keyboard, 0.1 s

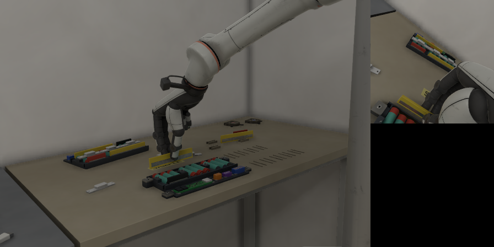R -47 283 962, 0 100 1, -61 -1 79, 2, tips 21 56 177, 34 78 178, 9 79 178, -14 61 79, -31 59 72. Base. Camera 1149, -1 21 98, 100 3 0

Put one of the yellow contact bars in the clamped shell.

> d1 f1 x2
